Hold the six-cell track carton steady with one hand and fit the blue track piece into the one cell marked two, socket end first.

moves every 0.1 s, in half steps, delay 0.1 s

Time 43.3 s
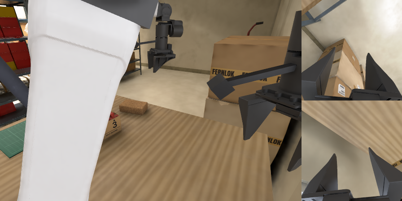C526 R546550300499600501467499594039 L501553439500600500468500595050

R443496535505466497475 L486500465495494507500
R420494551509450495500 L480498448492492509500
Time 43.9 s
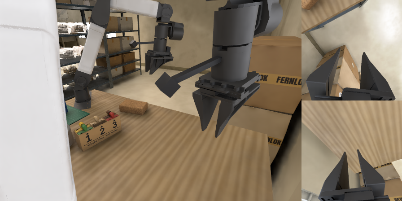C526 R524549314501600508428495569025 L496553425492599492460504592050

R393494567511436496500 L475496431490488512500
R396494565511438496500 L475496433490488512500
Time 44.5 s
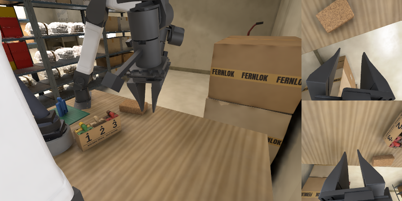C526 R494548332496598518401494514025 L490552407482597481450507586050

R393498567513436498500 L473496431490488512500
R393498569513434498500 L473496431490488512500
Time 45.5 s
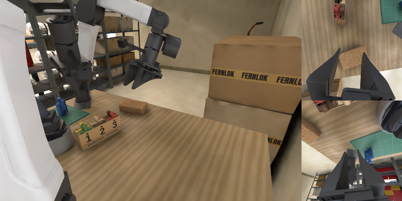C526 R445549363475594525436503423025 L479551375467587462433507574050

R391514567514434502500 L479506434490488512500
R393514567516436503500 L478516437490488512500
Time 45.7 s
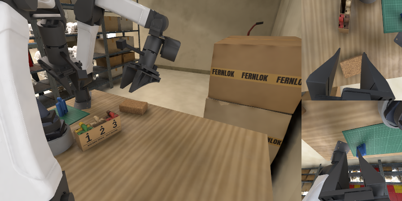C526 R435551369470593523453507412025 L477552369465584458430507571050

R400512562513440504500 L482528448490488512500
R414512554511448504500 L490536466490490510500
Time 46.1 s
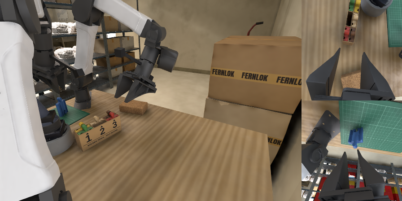C526 R419553379461590519484514402025 L475557362463579451425506566050

R469506517504480501500 L499520496
R485504508500490500500
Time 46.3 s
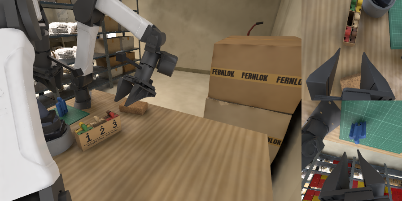C526 R415553382459589518491516402025 L474559362462578450425505566050

hold
hold
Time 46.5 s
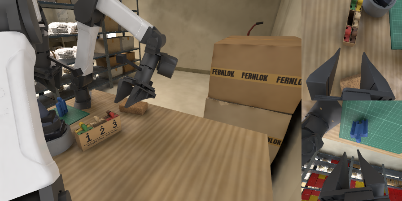C526 R415553382459589518493516402025 L474560362462578450425505566050

R500502498 L501504496
R505510493497496504500 L494510487496496499500
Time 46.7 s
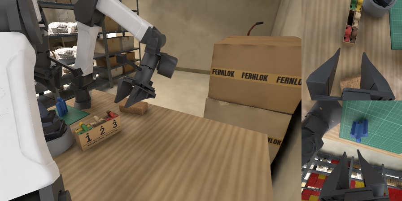C526 R415553382459589518493516402025 L474560361462578450425505566050

R511518486495496505500 L490520478
R513520482495496507500 L487524471494496497500
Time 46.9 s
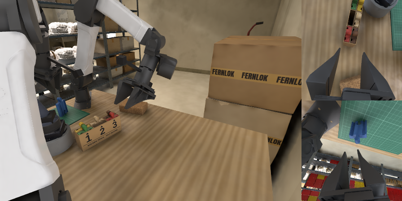C526 R416556380457589515494513401025 L473562359463577449424506564050

R513520486497496508500 L485526469494498497500
R510520491497496508500 L486524473494498497500
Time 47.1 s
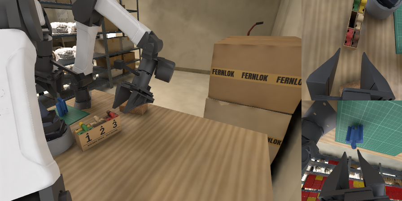C526 R417557379456589513494512401025 L472564357464577448424508564050

R505518497497496506500 L489522480494498497500
R500512500499498506500 L492516485
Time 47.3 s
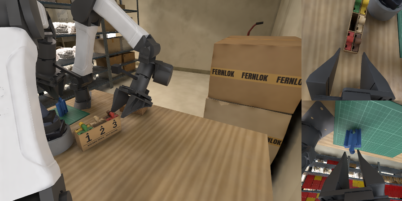C526 R418559378454588511495510401025 L471567355465577446423510563050

R498510502 L494512489496498499500
hold
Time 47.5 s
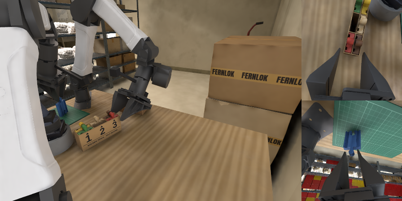C526 R418560378453588511495510401025 L470568354465576446423510563050

hold
L499498496
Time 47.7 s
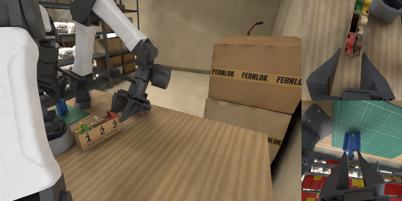C526 R418561378453588511495510401025 L470568354466576445423510563050

hold
hold
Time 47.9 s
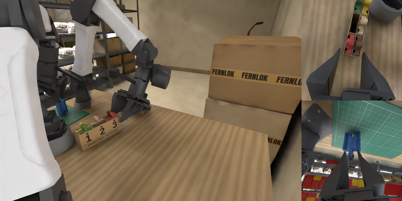C526 R418561378453588511495510401025 L470568354465576445423510563050

L499496496498500500500
L497492493
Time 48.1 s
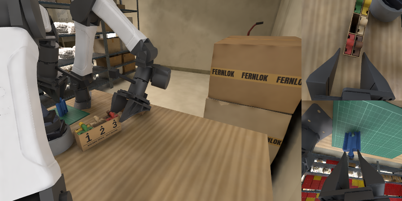C526 R418561378453588511495510401025 L470568354465576445423510563050

L497492493
L499496496498500500500
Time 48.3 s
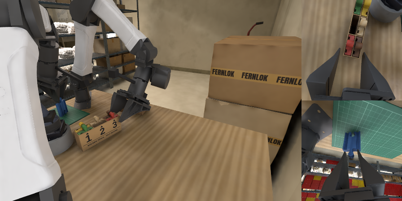C526 R418561378453588511495510401025 L470568353466576445423511563050

hold
hold
R500496502500498502481 L498498498498500500479
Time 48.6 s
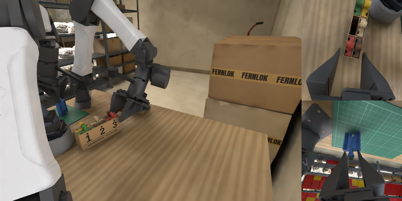C526 R418561378453588511495510401025 L470568353466576445423511563050

hold
hold
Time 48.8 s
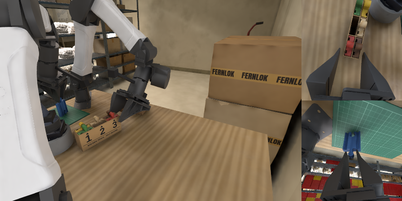C526 R418560378453587511495510401010 L469568353465576445423511563033

R498502500 L500496498498500500495
hold
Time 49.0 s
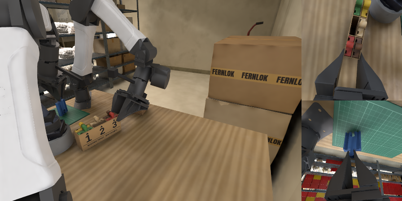C526 R418560378453587511495510401010 L469568353465576445423511563032

hold
R507482493500502500500
R517462485500506500500
R536438470498520500500
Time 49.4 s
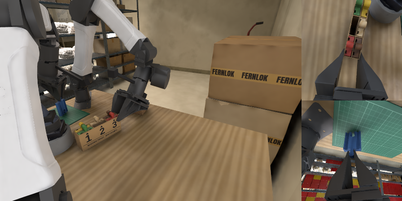C526 R419559378453587511495509401010 L469568353465576445423511563032

R552426454496534497500
R565430438496540497500
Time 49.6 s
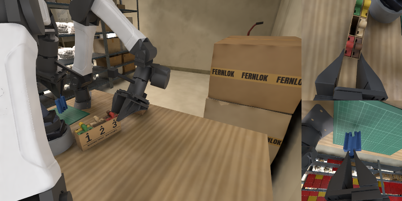C526 R422553375453587514488509401010 L469568353465576445423511563032

R573442429496538497500
R582454423494536497500
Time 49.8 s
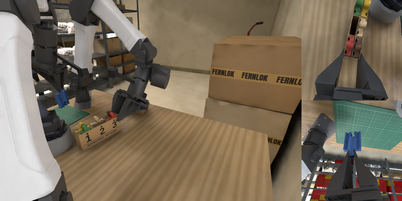C526 R430545368457588520473508404010 L469568353465576445423511563032

R585460419494536497500
R589470420494536497500
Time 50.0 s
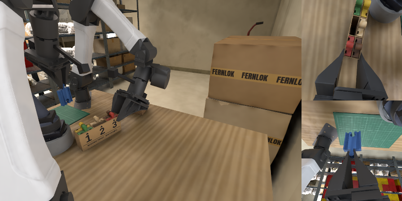C526 R436542363459589522465507407010 L469568353465576445423511563032

R593476420496536497500
R596490425496536497500
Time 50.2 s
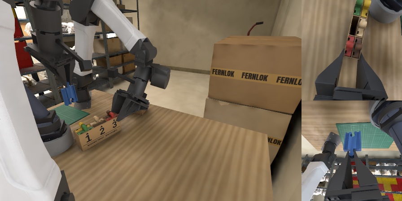C526 R444539355463589525455506411010 L469568353465576445423511563032

R597500429496534497500
R589510440494532497500
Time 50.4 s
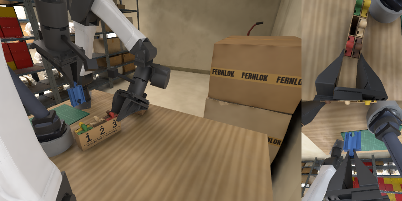C526 R453539349466590529446506416010 L469568353465576445423511563032

R577514450496528497500
R561514464496522497500
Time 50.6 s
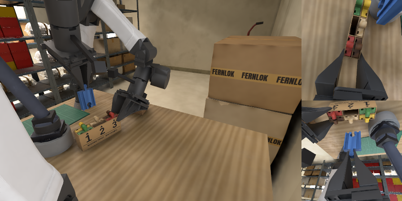C526 R461540344470590531438506422010 L469568353465576445423511563032

R543512473498516500500
R525508484
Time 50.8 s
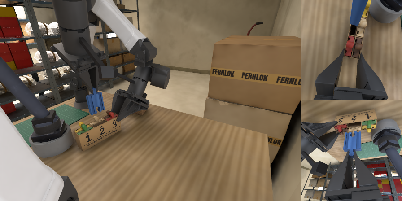C526 R467541341472591532433505426010 L469568353465576445423511563032

hold
hold
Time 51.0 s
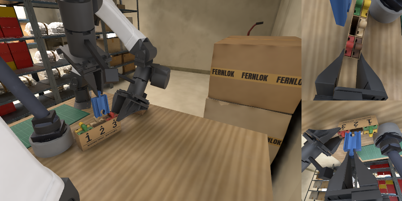C526 R469542339473591532431505428010 L469568353465576445423511563032

hold
R493508505502496502500
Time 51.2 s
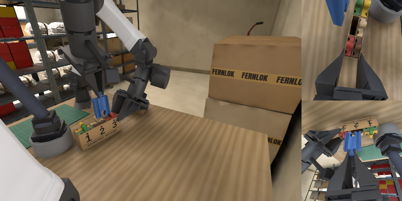C526 R469542339473591532431505428010 L469568353465576445423511563032

R485518508504492503500
R482526511505490505500
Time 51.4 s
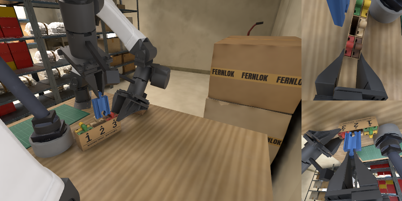C526 R468543340472591532432505427010 L469568353465576445423511563032

R480526513505490505500
R484524511505492505500
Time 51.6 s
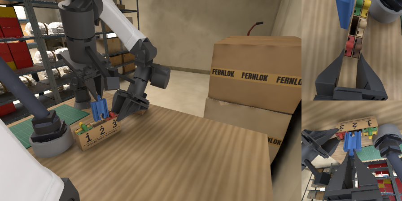C526 R466546341470590532434505425010 L469568353465576445423511563032

R488524510504494503500
R493520507
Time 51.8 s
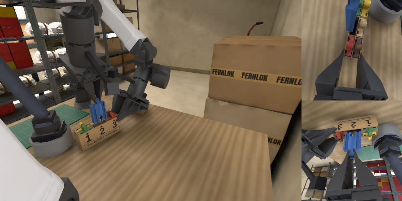C526 R465548341468589533435505424010 L469568353465576445423511563032

R495516505502496500500
hold
